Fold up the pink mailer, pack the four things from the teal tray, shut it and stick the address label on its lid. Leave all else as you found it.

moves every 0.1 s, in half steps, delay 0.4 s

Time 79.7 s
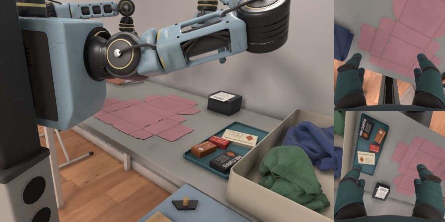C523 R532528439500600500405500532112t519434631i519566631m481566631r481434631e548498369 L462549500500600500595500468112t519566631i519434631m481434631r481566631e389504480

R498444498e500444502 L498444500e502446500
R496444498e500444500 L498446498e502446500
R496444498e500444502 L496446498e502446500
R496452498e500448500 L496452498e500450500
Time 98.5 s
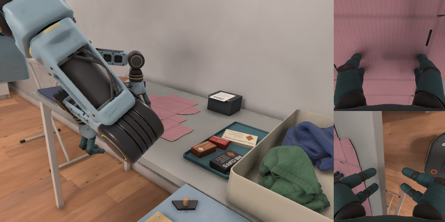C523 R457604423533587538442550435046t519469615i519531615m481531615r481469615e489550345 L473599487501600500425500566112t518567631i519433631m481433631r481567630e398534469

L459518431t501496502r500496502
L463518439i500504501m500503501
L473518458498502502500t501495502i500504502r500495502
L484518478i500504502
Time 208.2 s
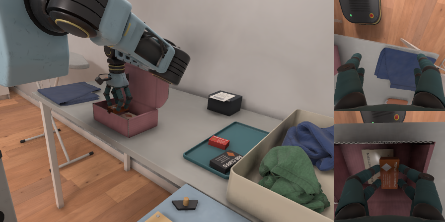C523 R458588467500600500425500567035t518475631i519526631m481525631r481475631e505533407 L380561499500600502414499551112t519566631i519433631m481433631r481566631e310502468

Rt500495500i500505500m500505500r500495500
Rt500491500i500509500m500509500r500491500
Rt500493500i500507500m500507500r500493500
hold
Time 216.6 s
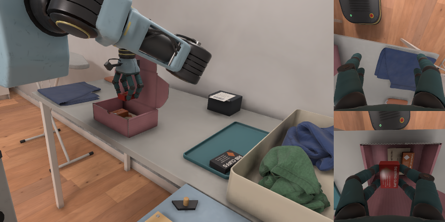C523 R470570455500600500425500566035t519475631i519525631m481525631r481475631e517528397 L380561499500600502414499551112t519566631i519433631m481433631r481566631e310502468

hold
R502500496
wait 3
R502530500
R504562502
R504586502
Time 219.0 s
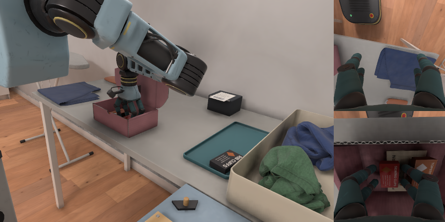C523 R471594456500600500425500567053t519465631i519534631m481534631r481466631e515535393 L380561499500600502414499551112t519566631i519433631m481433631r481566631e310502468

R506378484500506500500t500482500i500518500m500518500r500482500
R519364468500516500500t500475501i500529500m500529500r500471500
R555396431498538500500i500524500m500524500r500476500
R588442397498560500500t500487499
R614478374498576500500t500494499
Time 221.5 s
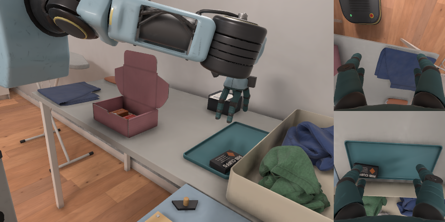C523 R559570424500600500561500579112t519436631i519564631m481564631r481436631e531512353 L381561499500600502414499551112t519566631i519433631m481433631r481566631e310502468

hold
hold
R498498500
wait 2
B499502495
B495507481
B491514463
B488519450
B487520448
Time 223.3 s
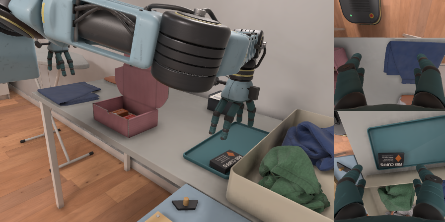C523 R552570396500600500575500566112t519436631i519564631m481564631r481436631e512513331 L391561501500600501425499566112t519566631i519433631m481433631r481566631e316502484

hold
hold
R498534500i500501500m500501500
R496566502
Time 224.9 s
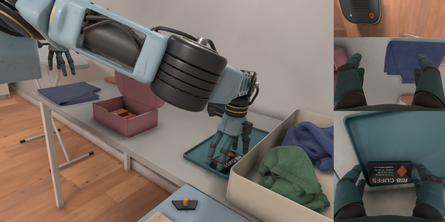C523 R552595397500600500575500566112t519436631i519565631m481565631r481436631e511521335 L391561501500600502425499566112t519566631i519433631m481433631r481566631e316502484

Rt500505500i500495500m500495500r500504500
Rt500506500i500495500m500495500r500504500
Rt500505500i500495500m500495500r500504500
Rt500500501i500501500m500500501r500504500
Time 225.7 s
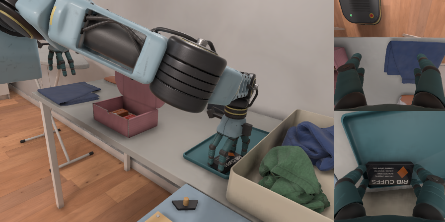C523 R552595396500600500575500566097t519445631i519558631m481557631r481444631e511521335 L391561501500600502425499566112t519566631i519433631m481433631r481566631e316502484

hold
hold
R498458500
R494416502500496500500
R468384516500488500500
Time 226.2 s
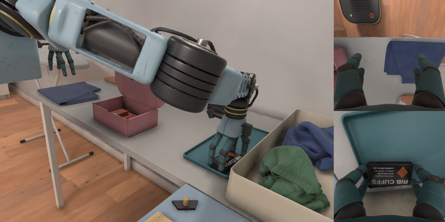C523 R552595396500600500575500566094t519446631i519556631m481556631r481446632e511521335 L391561501500600502425499566112t519566631i519433631m481433631r481566631e316502484

R435378533500476500500
R391406556500460500500
R359442574500448500500e506498518
R339472585500440502500e509514542
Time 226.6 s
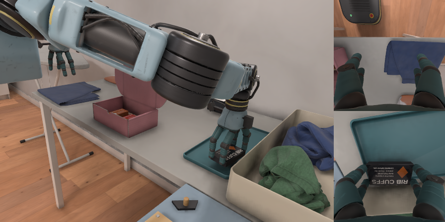C523 R551585397500600500573500568094t519446631i519556631m481556631r481446632e511518333 L391561501500600502425499566112t519566631i519433631m481433631r481566631e316502484

R331484589500436502500
R329488589500436502500
R329488589500436502500
R331488595500436502500
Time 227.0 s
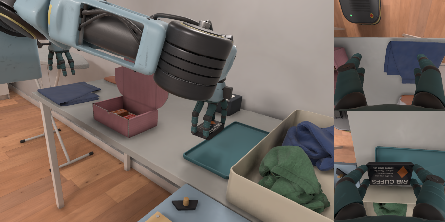C523 R531572409501600500553499585094t519446631i519556631m481556631r481446632e512516334 L391561501500600502425499566112t519566631i519433631m481433631r481566631e316502484

R338490603500432502500
R348492610500416502500
R358494618500400502500e464512657
R368496624502390502500
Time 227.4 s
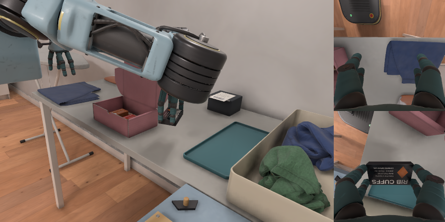C523 R503571424501600500519500598094t519446631i519556631m481556631r481446632e513523349 L391561501500600502425499566112t519566631i519433631m481433631r481566631e316502484

R380496622502390502500
R402498606502406500500
R425498583502428500500
R455498551502456500500
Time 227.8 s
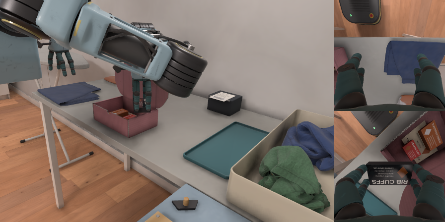C523 R479570444500600499466501594094t519446631i519556631m481556631r481446632e508526375 L391561501500600502425499566112t519566631i519433631m481433631r481566631e316502484

hold
R496498504502492502500
hold
hold
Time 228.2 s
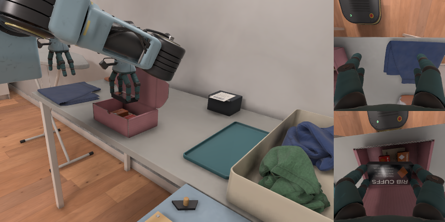C523 R464570460501600499428501569094t519446631i519556631m481556631r481446632e499524393 L391561502500600502425499566112t519566631i519433631m481433631r481566631e316502484

R500500498502500500500
hold
hold
R502530500
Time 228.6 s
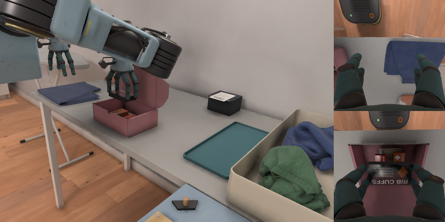C523 R464570461500600499425500566094t519446631i519556631m481556631r481446632e498524393 L391561501500600502425499566112t519566631i519433631m481433631r481566631e316502484

R504560502
R504578502
R502576500
R502562498
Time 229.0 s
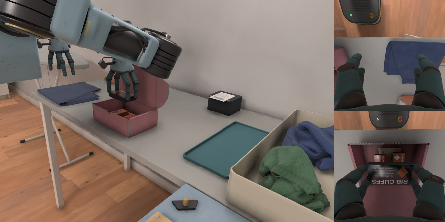C523 R464571461500600500425500566094t519446631i519556631m481556631r481446632e498524393 L391561501500600502425499566112t519566631i519433631m481433631r481566631e316502484

R500546496t500508501i500488502m500488502r500510501
R500526498t500503501i500496501m500496501r500503501
R500512498t500499500i500501500m500501500r500499500
Rt500497500i500503500m500503500r500497500
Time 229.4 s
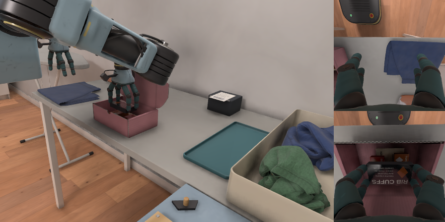C523 R464583462500600500425500566094t519446631i519556631m481556631r481446632e497529392 L391561501500600502425499566112t519566631i519433631m481433631r481566631e316502484

Rt500495500i500505500m500505500r500495500
Rt500490500i500509500m500509500r500490500
Rt500492500i500505500m500506500r500493500
Rt500496500m500503500
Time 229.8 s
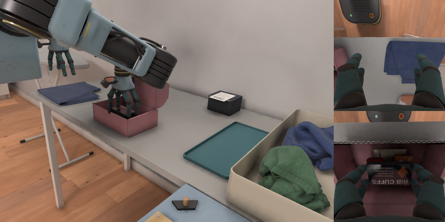C523 R464587462500600500425500566098t519444631i519558631m481558631r481444632e496530392 L391561501500600502425499566112t519566631i519433631m481433631r481566631e316502484

hold
Rm500499500
hold
hold
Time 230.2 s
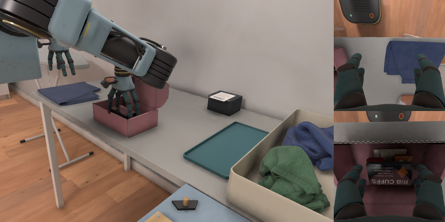C523 R465587462500600500425500566112t519435631i519565631m481564631r481435632e496530392 L391561501500600502425499566112t519566631i519433631m481433631r481566631e316502484

hold
hold
R502500496
hold
hold
R500498496
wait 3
R500464496 L518490498500516500500t500488500i500512500m500512500r500488500
R500426494500498500500t500506500i500494500m500494500r500505500 L540480497500532500500
R506394486500488500500t500512500i500488500m500488500r500511500 L566470499500552500500t500489500i500511500m500511500r500489500
R516382474500474500500t500512500i500488500m500488500e534448491 L582464499500566500500t500490499i500511499m500510499r500490499
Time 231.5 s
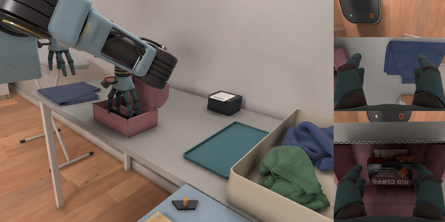C523 R465587461500600500425500566112t519435631i519565631m481564631r481435632e496530392 L391561501500600502425499566112t519566631i519433631m481433631r481566631e316502484

R535390455500450502500t500511500i500489500m500489500r500510499 L592460499500574500500t500489500i500511500m500510500r500490500
R551402439498428502500t500511500i500489500m500489500r500510499 L596456499500578500500t500489500i500511500m500510500r500490500
R561412429498414502500t500511500i500489500m500489500r500510500 L598456498500578502500t500488500i500512500m500511500r500489500e607520540
R567416425498408500500t500511500i500489500m500489500r500511500e555436433 L598456498500578502500t500488500i500512500m500511500r500489500e605486538
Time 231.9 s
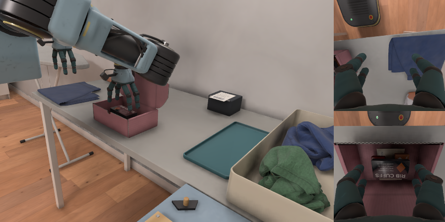C523 R465572460500600500421500562093t519446631i519555631m481555631r481444632e500525391 L400557502501600501444500583089t519552631i519447631m481447632r481553632e324510489

R567418429498406502500t500511500i500489500m500489500r500512500e549434431 L596456499500578500500t500488500i500512500m500511500r500489500e601464534
R569422437498404502500t500512500i500489500m500489500r500511500e543430433 L596458499500578500500t500489500i500512500m500511500r500489500e596456526
R573434459498404502500t500512500i500489500m500489500r500511500e529438450 L598464496500578500500t500495500i500511500m500512500r500488500e598462518
R582448489498406500500t500505500i500489500m500489500r500512500e519450468 L604472494500578498500t500496500i500505500m500505500r500495500e602462510
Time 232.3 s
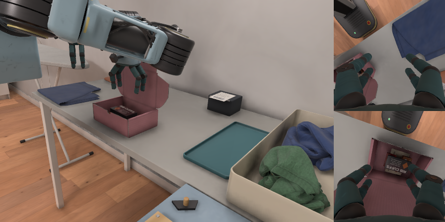C523 R473559451499600501404499528071t519457631i519545631m481544631r481454631e509516382 L414551502500600500481500598064t519539631i519459631m481457632r481542632e342515496

R590468527500408500500t500505500i500495500m500495500r500505500 L608484490500576498500i500504500m500506500r500494500e604462504
R593486555500412500500i500495500m500495500r500506500 L608494488500572498500t500496499i500504499m500504499r500495499
R583496563500422500500t500504499i500496499m500496499r500504499 L594502489500562498500t500492498i500511497m500511497r500489497
R567500555500438500500t500507499i500490498m500490498r500510498 L576504489500548498500t500499500i500501500m500502500r500499500
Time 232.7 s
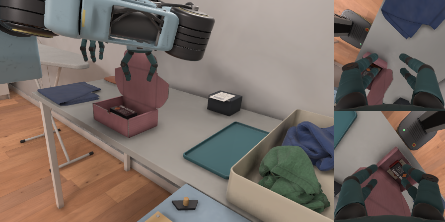C523 R485546442499600500404499474045t519471631i519532632m481532632r481466631e514506372 L431544502499600499526501597040t519528631i519472631m481470632r481530632e359508500

R541498535500462498500t500500499i500499500m500499500r500502500 L546504491500530498500
R516498516502482498500t500498500i500501500m500501500 Lt500504501m500497501
L504500496r500502500
hold
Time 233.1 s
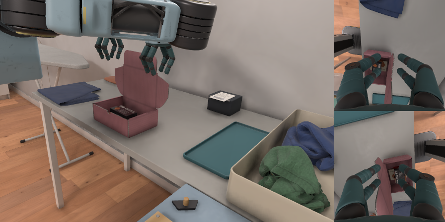C523 R500544450498600498427497431035t519475631i519526631m481526631r481473631e513503378 L448543500498600499562502578028t519522630i519478630m481477630r481522630e375505499

R500500500
R500500500500500500500
hold
hold
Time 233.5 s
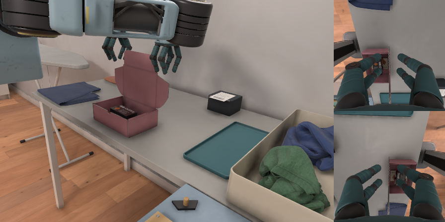C523 R504544453499600499436498423034t519475631i519525631m481525631r481475631e512503379 L452544499499600499569502572034t519525631i519475631m481475631r481525631e378505498

R496530496t500510500i500489500m500490500r500506500 L502530496t500490500i500505500m500505500r500490500
R496560494500502500500 L506560492500502500500
R496582494t500505500i500495500m500495500 L506584492t500495500i500505500m500505500r500495500
R498584496t500505500i500495500m500495500r500506500 L504584494t500495500i500505500m500505500r500495500
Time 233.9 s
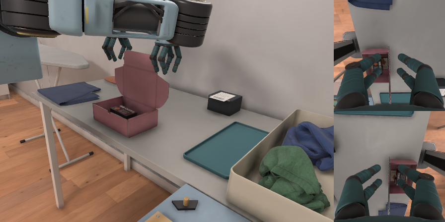C523 R504544454499600499436498423035t519475631i519526631m481525631r481475631e512503379 L452544499499600499569502572034t519525631i519475631m481475631r481525631e378505498

R498558498t500504500i500495500m500495500r500506500 L500560496t500495500i500505500m500505500r500495500
R496530498r500506500 Li500505500m500505500
Rt500505500i500495500m500495500r500506500 Lt500495500i500505500m500505500r500495500
Rt500504500i500495500m500495500r500506500 Lt500495500i500505500m500505500r500495500
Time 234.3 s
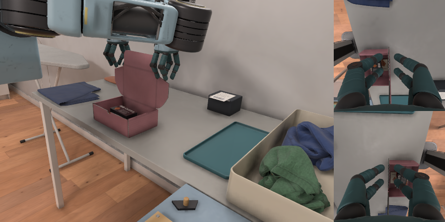C523 R503554453499600498436498424018t519483631i519517631m481518631r481480631e512508378 L453554499499600499570502572021t519517631i519480631m481480631r481518631e378510497

Rt500504500i500495500m500495500r500506500 Lt500495500i500505500m500505500r500495500
Rt500505500i500495500m500495500r500506500 Lt500495500i500505500m500505500r500495500
Rt500505500i500495500m500495500r500506500 Lt500496500i500505500m500505500r500495500
Rt500501500i500499500m500497500r500502499 Lt500497500i500503500m500505500r500495500
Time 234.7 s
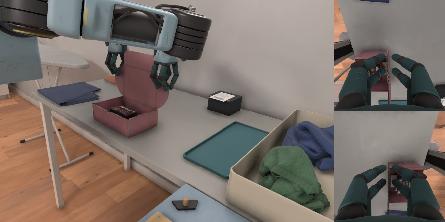C523 R503559453499600498436498424007t519488631i519512631m481512631r481487631e512510378 L453559498499600499570502572010t519511631i519485631m481485631r481512631e378511497

Rt500504497i500490495m500492496r500510495 Li500502499m500502499r500499499
Rt500510494i500482490m500484491r500518490 Lt500493496i500511495m500510495r500491495
Rt500514492i500477486m500479487r500523486 Lt500488493i500519490m500518490r500483490
R498498498502504498500t500513493i500479487m500480488r500522487 L498500496500496500500t500485492i500523488m500522488r500479488
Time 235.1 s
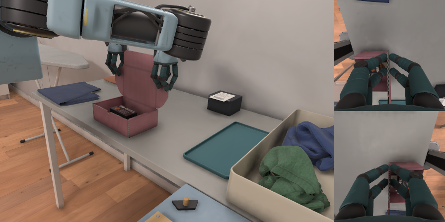C523 R503559453499600499435498424000t519492632i519508632m481508632r481491632e512510378 L453559498499600499570502572001t519506632i519489632m481490631r481507631e377511497

R494498494500520498500i500479488r500522488 L494498492500480500500i500522488
R490498488500538498500r500521488e502496496 L492498488502462500500t500487493
R486498486500556500500 L490498482502444500500
R482498486500566500500 L490498480500434500500
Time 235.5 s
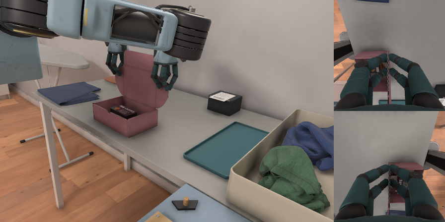C523 R503559453499600499435498424000t519493630i519507630m481506630r481493631e512510378 L453559498499600499570502572000t519504630i519491631m481492631r481505630e377511497

R478498486500570500500 L490498478500428500500
R476498488500572498500 L490498476500428500500e498504500
R474498490500572498500 L492500474502428500500e496504500
R472500490502574498500 L494500470502428498500e494504500
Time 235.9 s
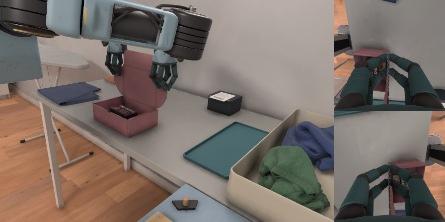C523 R502559452499600499420499440000t519493630i519506630m481506630r481493631e513510376 L452559497499600499552501585000t519504630i519491631m481492631r481505630e376512497

R470500490506572496500 L494502468504428494500
R468502491510572494500 L493502464508428492500
R466502491512572494500 L493504464508428488500
R466504493514572494500 L495504464508428486500
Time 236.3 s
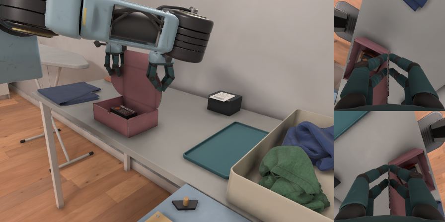C523 R498559450500600500403500478000t519493630i519506630m481506630r481493631e513511375 L451559493500600500513500599000t519505631i519491631m481492630r481505630e375513498

R466504495516572494500 L497506466508428484500
R468506496518570496500 L499506466506428484500
R468506498518570498500e498512498 L502506468504430482500
R470506498520568498500e498510500 L504508470504432480500
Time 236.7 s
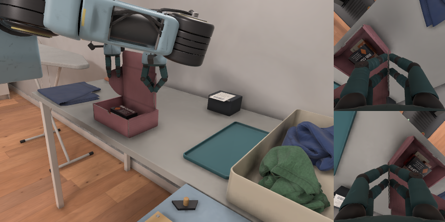C523 R493560448505600505403503525000t519493630i519506630m481506630r481493631e513513373 L450560487505600505466497594000t519505630i519491631m481492630r481505630e372515497

R468512493526560492500 L498514468512442474500
R468520485534546483500 L489520466519454468500
R466530475544528471500 L477532462533472461500
R465540467549512463500 L469542460541486457500
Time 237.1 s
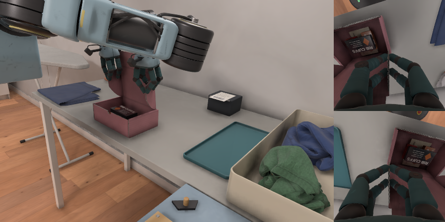C523 R488561448510599511418502557000t519493630i519506630m481506630r481493631e513515372 L450561483510599511435498576000t519505630i519491631m481492630r481505630e371518497

R467544467547504461500 L469546464543496457500
R472538470541500465500 L474542470539500461500
R480526480530500478500 L482528480528500474500r500482490
Le490508496
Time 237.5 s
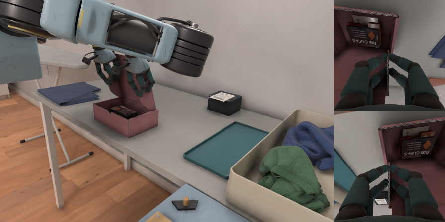C523 R483565446526593527434496575000t519493630i519506630m481506630r481493631e513519368 L449565478524593528418504558000t519505630i519491630m481492631r481505630e366523496

hold
hold
hold
hold
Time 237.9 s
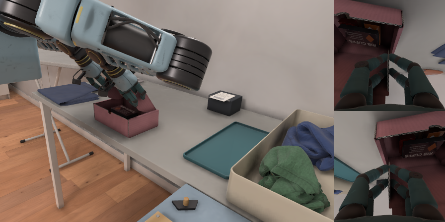C523 R480571442542579546434492575000t519493630i519506630m481506630r481493631e512524364 L445570474542579546419509558000t519505630i519491631m481492631r481505630e361527494

hold
hold
R496496500
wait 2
R498498500
hold
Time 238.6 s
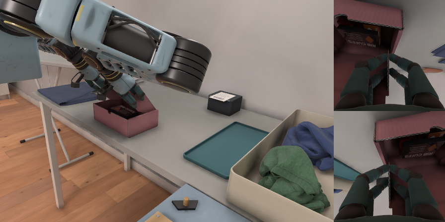C523 R479571442542578547434491574000t519493630i519506630m481506630r481493631e512524364 L445571473542578547419509558000t519505630i519491631m481492631r481505630e361527494

hold
Rt500519490i500472481m500471480r500529481 Lt500493497i500511495m500511495r500490495
Rt500521487i500468477m500468476r500532477 Lt500501500i500501500m500499500r500499500
Rr500533477 Lt500502500i500498500m500498500r500502500
Rm500468476 Lt500504500i500496500m500496500r500504500
Rt500521488 Lt500511500i500489500m500490500r500511500
L500500498t500513500m500490500r500513500
Lt500512499i500495500m500494500r500509500
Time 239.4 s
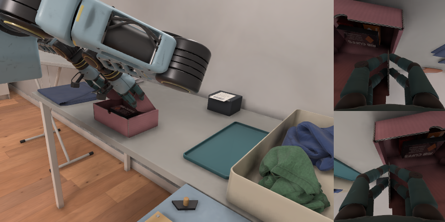C523 R479571442542578547434491574000t519493630i519506630m481506630r481493630e511524365 L445571473542578547419509558000t519506631i519491631m481490631r481506631e361527494

Lt500507499r500504500
L488492490494510506500t500502500
L468482475482524520500t500497500
L445470463464530531500t500496501
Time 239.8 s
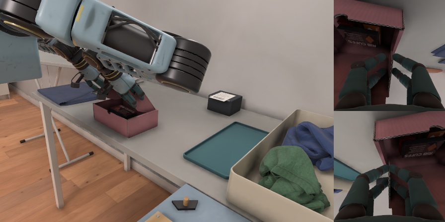C523 R479571442542578547434491574000t519493629i519506630m481506630r481493630e511524365 L445571473542578547419509558021t519519631i519482631m481482631r481517631e362527494

L429462457445526537500
L418464481425514535500
L408474521406500527500
L415478553396488518500t500504500i500496500m500496500r500504500
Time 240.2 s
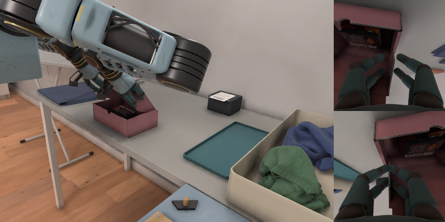C523 R479571442542578547434491574000t519493629i519506630m481506630r481493630e511524365 L442569471540583539423507564023t519521631i519482631m481481631r481519631e358524496

L433476567390480510500
L467468559390476500500m500497500
L505460542390470490500
L532456525392464484500
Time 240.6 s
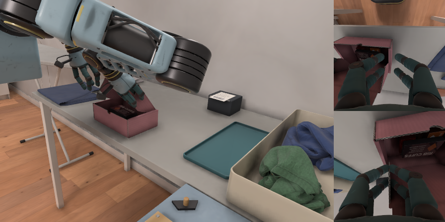C523 R479571442542578547434491574000t519493629i519506630m481506630r481493630e511524365 L428566469524597497425520564021t519519631i519482631m481481631r481519631e340515495

L550454513392462482500
L554458505398464484500t500497499i500503499m500503499r500497499
L554466497408468485500t500491498i500512497m500512497r500488497e528548496
L554474485428474489500t500496499i500505499m500505499r500496499e528542496
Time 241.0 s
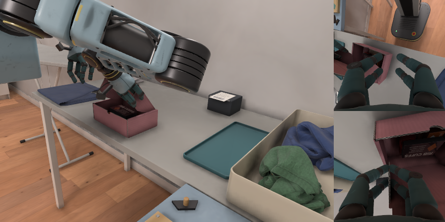C523 R479571443542578547434491574000t519493629i519506630m481506630r481493630e511524365 L423560477527578443419550529029t519523631i519478631m481478631r481522631e333515493

L558482471456484493500t500492497i500513496m500513496r500487496e532532500
L559488459t500503501i500496502m500496502r500504502
L557494453
L545496459t500500502i500499503m500499503r500501503
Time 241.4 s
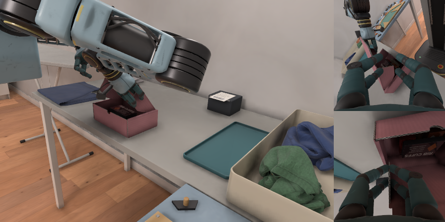C523 R479571443542578546434491574000t519493629i519506630m481506630r481493630e512524365 L432553477546533418422560480018t519518630i519483630m481483630r481517630e338522492

L528498474
Lt500496500i500505500m500505500r500495500
Lt500495500i500506500m500506500r500494500
Lt500495500i500506500m500506500r500494500
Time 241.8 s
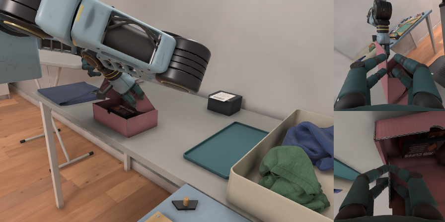C523 R479571442542578547434491574000t519493629i519506630m481506630r481494630e511524365 L442551471551521417425558469019t519519631i519483631m481483631r481517631e343526493

Lt500495500i500503500m500505500r500495500
Lt500495500i500499500m500501500r500495500
Lt500495500r500495500
Rt500511495i500482490m500482490r500518490 Lt500495500
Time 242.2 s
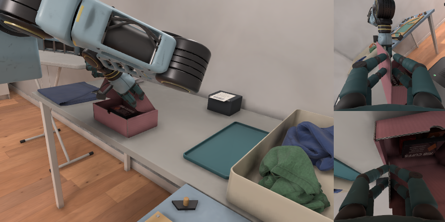C523 R479571442542578546434491574000t519493629i519506630m481506630r481493630e511524365 L445550469551521417425558469009t519513631i519488631m481488631r481512631e344526493

Rt501500500i500501500m500501500r500501500 Lt500496498i500509496m500510496r500493496
Rt500498500i500502500m500502500r500498500 Lt500489493i500524488m500525487r500480488
Rt500496500i500504500m500504500r500496500 Lt500481488i500534479m500536477r500469478
Rt500491500i500510500m500509500r500490500 Lt500479487i500534477m500536475r500467475
